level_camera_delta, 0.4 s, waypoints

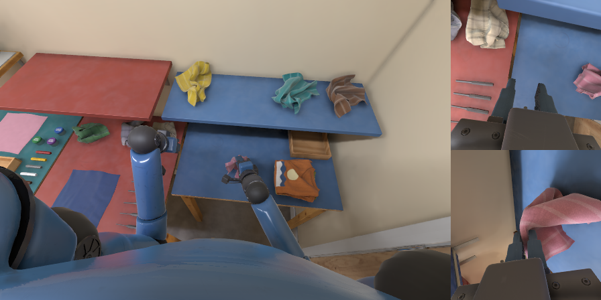R 59 728 387, -21 53 82, 13 85 -51, 11. L -201 613 383, 5 89 45, 99 0 -10, 34. Base. Camera 1664, 0 86 52, 100 0 0

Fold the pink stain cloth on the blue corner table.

R518526505496525500495 L500500500 B500500500
